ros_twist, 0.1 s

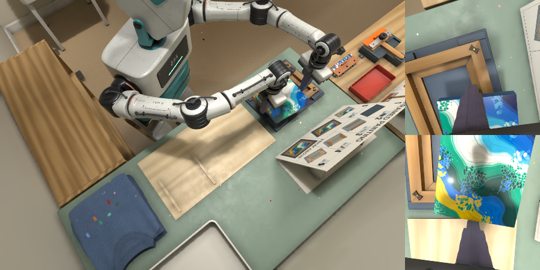R 514 77 101, 0 0 -100, 85 -52 0, 0. L 619 256 101, 0 1 -100, 86 -52 0, 0. Base. Camera 565 -449 1027, -22 30 -93, 87 49 -5

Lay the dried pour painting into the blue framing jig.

right_twist: {linear: {x: 0.000, y: 0.000, z: 0.000}, angular: {x: 0.00, y: 0.00, z: 0.00}}
right_gripper: {position: 0.000}
left_twist: {linear: {x: 0.003, y: -0.006, z: 0.002}, angular: {x: 0.00, y: 0.00, z: 0.00}}
left_gripper: {position: 0.000}
cmd_vel: {linear: {x: 0.022, y: 0.005}, angular: {z: 0.35}}
